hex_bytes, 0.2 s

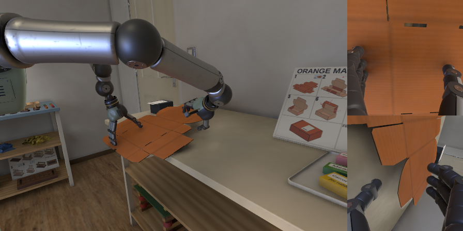R 72 240 891, -32 53 79, -42 -82 38, 77, tips 0 -50 145, 23 45 147, 0 45 147, -23 45 147. L -243 310 959, 25 95 17, 78 -30 54, 126, tips 0 75 145, 23 -74 146, 0 -74 147, -23 -74 147. Base. Camera 326, -2 24 97, 100 7 0

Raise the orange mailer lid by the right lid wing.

72E73C8B16B780A82D6748008008008007FD8008007FD8008007FD8007F98038077F37FA7FF003800800800800800800800800800800800800800800800
